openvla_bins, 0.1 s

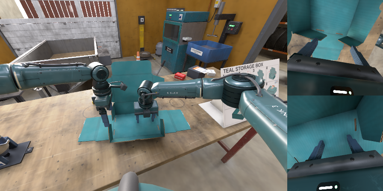R 9 130 603, -1 74 67, 99 -8 10, 69. L -160 91 517, 2 85 53, 11 52 -84, 99. Base. Head -6 38. Camera 487, 0 -79 -61

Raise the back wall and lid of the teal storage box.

128 128 128 128 128 128 162 128 128 130 125 127 128 183 128 128 128 128 128
